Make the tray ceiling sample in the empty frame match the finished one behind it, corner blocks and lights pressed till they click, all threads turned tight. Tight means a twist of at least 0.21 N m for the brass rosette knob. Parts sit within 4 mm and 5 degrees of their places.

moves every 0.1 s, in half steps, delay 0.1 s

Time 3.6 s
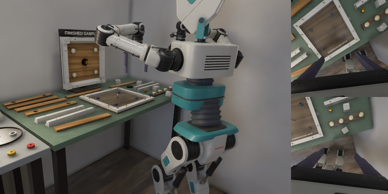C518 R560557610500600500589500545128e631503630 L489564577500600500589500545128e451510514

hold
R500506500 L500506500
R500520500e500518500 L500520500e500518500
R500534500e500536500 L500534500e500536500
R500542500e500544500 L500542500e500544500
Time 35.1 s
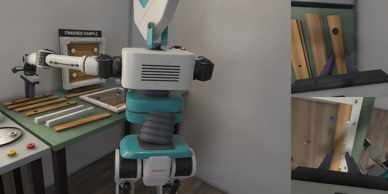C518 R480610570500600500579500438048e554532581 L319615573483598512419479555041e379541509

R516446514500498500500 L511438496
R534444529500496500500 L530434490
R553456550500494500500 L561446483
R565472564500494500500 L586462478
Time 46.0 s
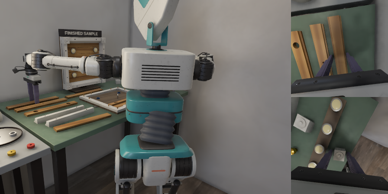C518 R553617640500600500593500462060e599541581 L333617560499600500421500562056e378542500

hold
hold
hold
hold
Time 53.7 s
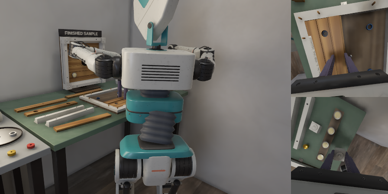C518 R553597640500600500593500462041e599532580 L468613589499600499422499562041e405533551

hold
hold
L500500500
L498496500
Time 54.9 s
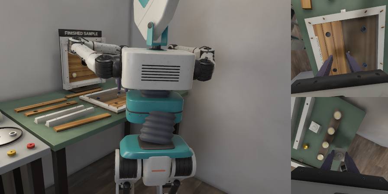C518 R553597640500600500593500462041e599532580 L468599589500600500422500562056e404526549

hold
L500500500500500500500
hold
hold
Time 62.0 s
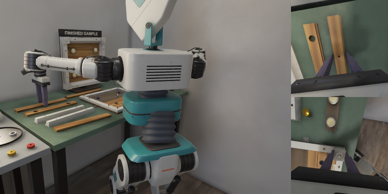C518 R515611603500600501578500438041e590535595 L349617553500600500422500563056e379540484

hold
hold
R500498500
R500502500500500500512 L500500500500500502476
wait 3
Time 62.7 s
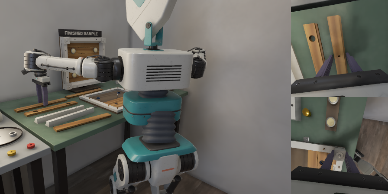C518 R515611603500600501578500438050e590535595 L349617553499600500422500563056e379540484

hold
hold
L500498500
R500488500 L500488500
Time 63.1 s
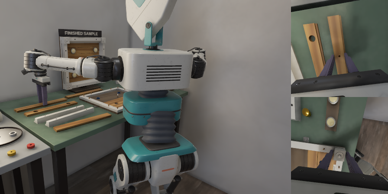C518 R515611603500600501578500438053e590535595 L349617553499600500422500563041e379540484

R500472500500500500503 L502470500
R501452504 L508446501
R508440513 L517432507
R522450546 L547438521
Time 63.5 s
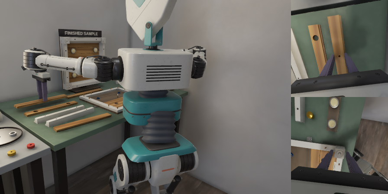C518 R516601605500600501578500438053e591531594 L351606554499600500422499563041e379537483

R533470576 L580454532
R541488591 L595470538
R543496595e504498499 L599482541500500498500e504484525
R541500595 L601492541e506484531
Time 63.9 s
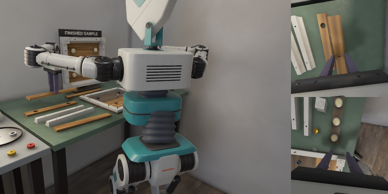C518 R524597623500600500578500438056e593531594 L370599561499600500422499563041e379534487

R539502593 L603494541e507488535
R541512593 L603498541e510490544
R540522589 L603500543e513488550
R532536571 L601500543
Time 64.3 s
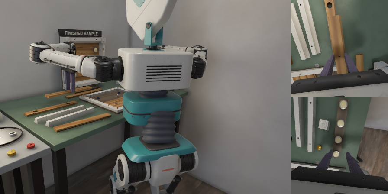C518 R533599643500600499578500438056e591533595 L393598571499600500422499563041e382531496

R521544552 L601500541
R510536528 L601500539
R503522510 L601498541
R500510502 L603498541
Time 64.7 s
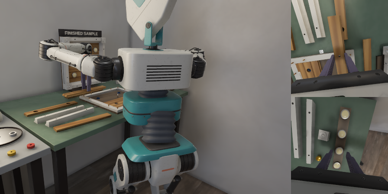C518 R536607650500600500579500438056e588536596 L415598580499600500422500563041e387530510

R500504500 L603500541e540488569
L601502541e545486565
L599502541
L601504541
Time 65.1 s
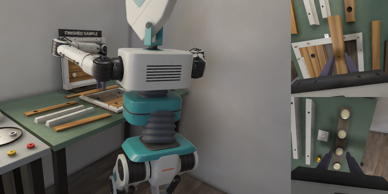C518 R536607650500600500578500438056e588537596 L438599589499600500422500563041e397527526

L599508541
L586514535
L569518528
L540518516
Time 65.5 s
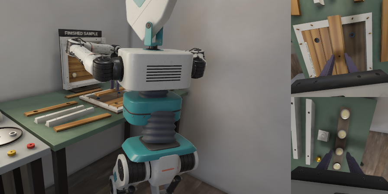C518 R536607650500600501578500438056e588536596 L457602596499600499422500563041e410529538

L513516506
L502510502
hold
hold
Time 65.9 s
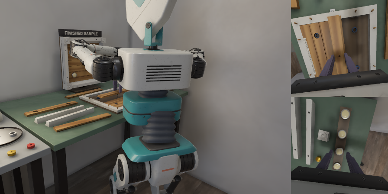C518 R536607650500600501578500438056e588536596 L459604597500600500422500563041e411530539

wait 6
L498498498
hold
L500500498
hold
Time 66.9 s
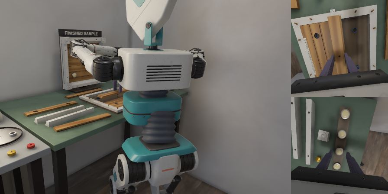C518 R536607650500600501578500438056e588537596 L458604597500600500422500563041e411530539

hold
R500518500 L502500500
R500534500498500500500 L504502501
R500534502 L502506500
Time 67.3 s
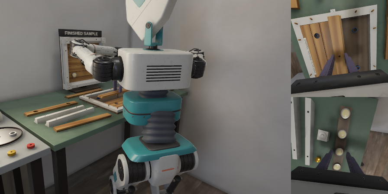C518 R536611650500600500578500438056e588538596 L459604597500600500422500563041e411530539

R500524502 L500512500
R500516500 L500518500498500500500
R500510500 L500522500
L500522500498500502500
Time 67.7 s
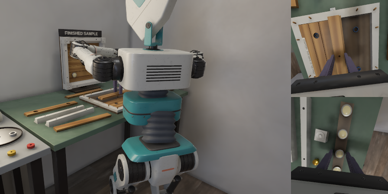C518 R536615650500600500578500438056e587540596 L459608597500600499422500563041e411532540

L500518500
L500510500
L500504500
L500504500502498498500
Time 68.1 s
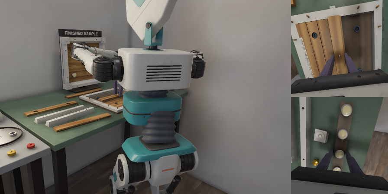C518 R536615650500600500578500438056e587540596 L459611597499600499422500563041e412533540

L500506500
L500510500502500498500
L500512500
L500510498
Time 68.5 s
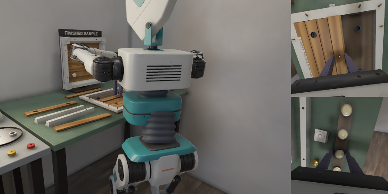C518 R536615650500600500578500438056e587540596 L459613597500600500422500562041e411534540

L502504498
L502500498
hold
hold
hold
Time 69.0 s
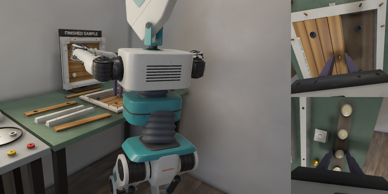C518 R536615650500600500578500438056e587540596 L459613597500600500422500562041e411534540

hold
R500500500500500500473 L502500498500500500510
L502500498500500500507
hold
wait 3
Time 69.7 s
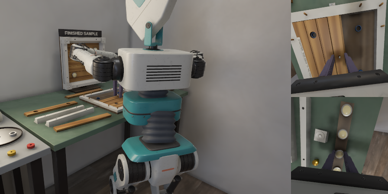C518 R536615650500600500578500438036e587540596 L459613597500600500422500562043e411534540

hold
R500500500500500500490
R500492500 L500494500
R500480500 L498482500
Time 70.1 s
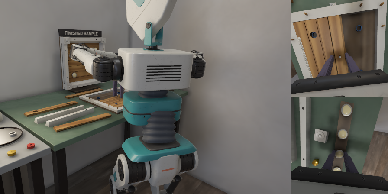C518 R536614650500600500578500438036e587540596 L459613596500600500422500562048e411534540

R498460498 L487466506
R495436493 L468454513502500502500
R477432474 L442454522503500505500
R453444449 L421466531505500505500
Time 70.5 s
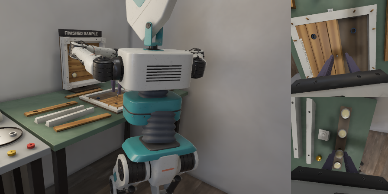C518 R532601646500600500578500438035e588535596 L450603600498600502422497562048e409530538

R435462432 L408480537505500507500e486488486
R428478425 L403490540505500509500e490492488
R428490423 L403494540507500509500
R427498421 L403498540507500507500
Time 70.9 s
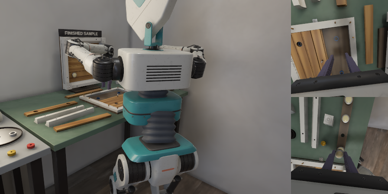C518 R519597632500600500578500438035e585531596 L432601608493600506422491562048e406529535

R427502421e465488505 L401500538507500507500
R425504420500500500500 L403502538507500509500
R427508421 L403508540507500509500
R428516423 L405516541507500509500
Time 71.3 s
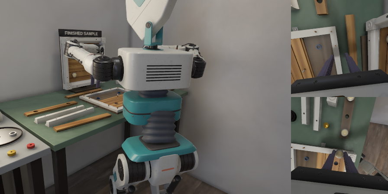C518 R503598614501600501578500438035e575529597 L410602616488599510423485562048e406532535

R437528434 L416524534505500507500
R451540448 L435534527505500507500
R470542467 L461536519
R488530486 L484528510
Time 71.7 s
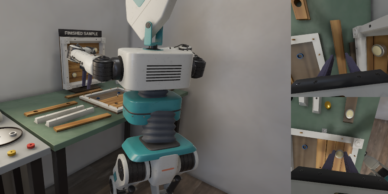C518 R492605603501600501578500438035e566532598 L396608622484598512423480561048e408537538

R497516495 L495514503
hold
hold
L502500500
hold
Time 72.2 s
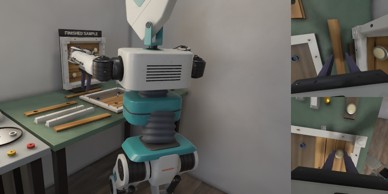C518 R491608602501600500578500438035e566533598 L395610622484598513424479561048e408538539

hold
L500500500
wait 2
R500508502 L500518500
R499514504500500502500 L500534500
R500520502 L500534500
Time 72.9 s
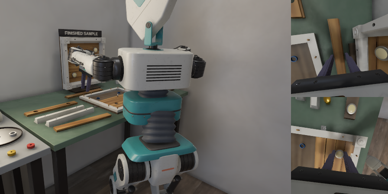C518 R491609603500600500578500438035e566534598 L395614622484598513424479561048e409540539

R500520500 L500524500
R500524500 L500516500
R500530500 L500512500
R500528500
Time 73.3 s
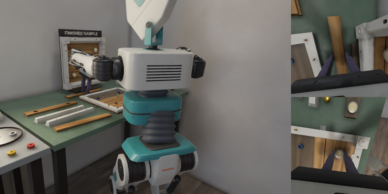C518 R491612603499600501578501438035e566536598 L395617622484598513424479561048e409542539

hold
R500520500
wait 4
L499502504
hold
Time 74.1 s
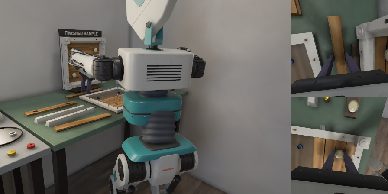C518 R491612603500600500578500438036e566536598 L395617622484598513424479561048e409542539

hold
hold
R500512500
R500506500
R500502500
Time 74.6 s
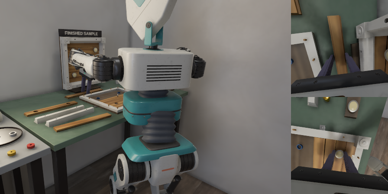C518 R491612603500600500578500438036e566536598 L395618622484598513424479561048e409542539

R500498500
R500496500
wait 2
R500500500
R500504500500500500513 L500502500500500500484
L500502500
hold
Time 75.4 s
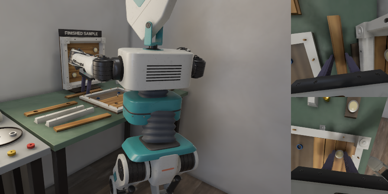C518 R491612603500600500578500438036e566536598 L395618623484598513424479561046e409542539

hold
hold
hold
R500498500 L500498500
R500488500 L500488500
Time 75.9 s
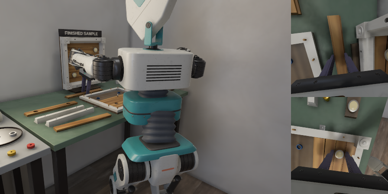C518 R491613603500600500578500438049e566536598 L395618623484598513424479561041e409542539

R502472502500500500507 L500474500
R511452510e513468496 L502450498
R523440524e523466495 L511434496
R546450545 L538434487
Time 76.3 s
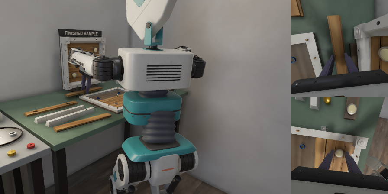C518 R493605604500600500578500438049e569531598 L396610622484598513424479561041e408537538

R565468564 L566446479
R576486572 L581464471
R576496574 L590480467
R576506574 L592492465
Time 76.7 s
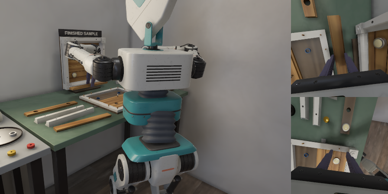C518 R507599618499600500578500438056e581531597 L410600617483598513424478561041e405530535

R574514574 L594498467e504482499
R562528560 L596502468e511482506
R544538543502500498500 L596504468
R523534524 L592510467
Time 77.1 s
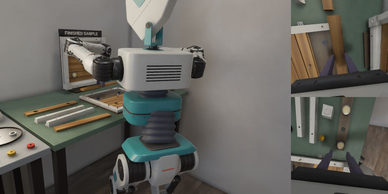C518 R522603632500600500578500438056e588534596 L431599610483598513424479561041e407527535

R509522509 L588516468
L571530474
R500502500 L547538483
L524534491
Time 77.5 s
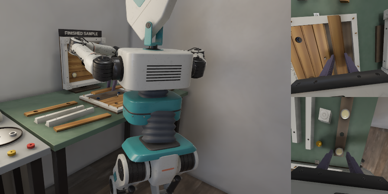C518 R524607635500600500578500438056e588536596 L448604604483598513424479561041e411528539

L508522497
hold
hold
hold
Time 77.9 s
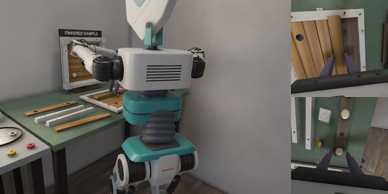C518 R524607634500600501578500438056e588536596 L450608603484598513424479561041e411529539

hold
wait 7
R500518500 L498500500498500502500
R500534502498500500500 L498502502495500503500
R500534502 L500512502
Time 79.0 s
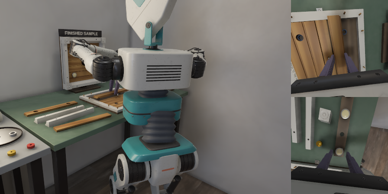C518 R524610634500600500578500438056e588537596 L449608603483598512424479561041e412529540

R500524500 L500518500
R500516498 L502514502
R500508500 L503504505
L503500505502500498500
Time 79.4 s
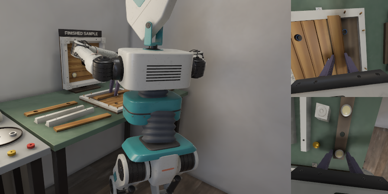C518 R524615635500600500578499438056e587539596 L449611604482598511424479561041e413531541

L502500500503500496500
R500500500 L500502500498500488500
L500506498489500480500
L500508498483500477500
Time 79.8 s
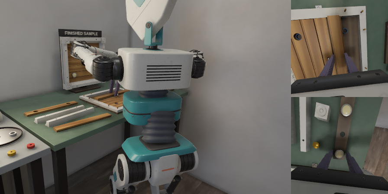C518 R524615635500600500578500438056e587539596 L450612604489599510423485562041e411533540

L498508500485500482500
L498504502492500489500
hold
L500498500
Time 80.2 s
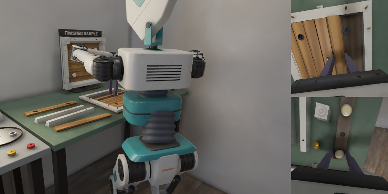C518 R524615635500600500578500438056e587539596 L449613604500600500422500562041e410536540

hold
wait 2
R500500500500500500473 L500500500500500500510
L500500500500500500507
hold
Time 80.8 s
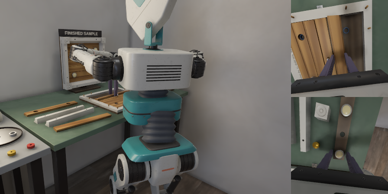C518 R524615635500600500578500438056e587539596 L449613604500600500422500562041e410536540

hold
hold
hold
R500494500 L500494500
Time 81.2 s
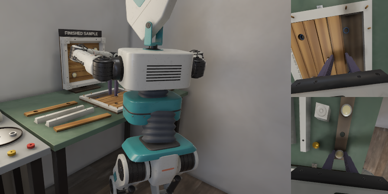C518 R524615635500600500578500438036e587539596 L449613604500600500422500562048e410536540

R500482500500500500490 L500480500
R498460498 L495462495500500500508
R495440493500502500500 L486446488
R479436477500510500500e494464497 L466448471
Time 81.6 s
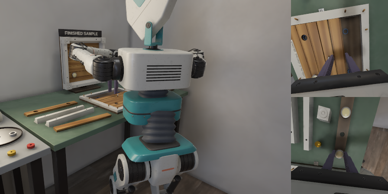C518 R523607634500600500578500438036e588536596 L448605603500600501422500562048e409532538

R457446451500520500500 L441464451
R441462433500528500500 L422480438
R434478428500530500500 L417490435e438492428
R432488425498532500500 L419494435e444492425
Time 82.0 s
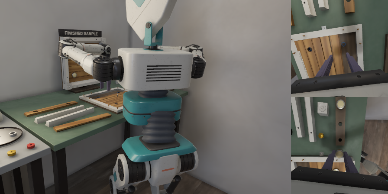C518 R512598621500600501565500424036e582530596 L433600591500600501422499562056e396529524

R432492423498532500500 L419498434498502500500
R432496423500532502500 L417500433
R432498423500532502500 L417500435
R434500424500532500500 L419500435498500502500
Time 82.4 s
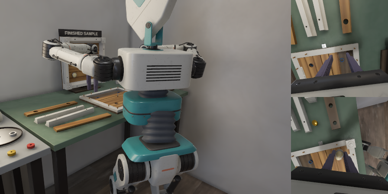C518 R497597604500600500545500410036e571528597 L415599576500600501422500563056e385530506

R434500426500532500500 L419500434
R432500425500532502500e432484492 L417500433
R432502423500532502500 L417500435
R432504423500532500500 L419504435
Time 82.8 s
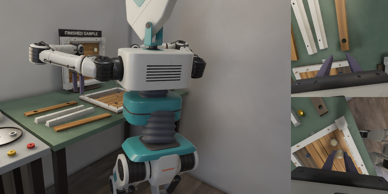C518 R482597588500600501522501402036e556524595 L396599562500600501422500563056e380534488

R432508425500532500500 L419506435500502500500
R432512425500532502500 L419510435
R434518426500532502500 L419516435
R443528435500528502500 L428526443498500502500
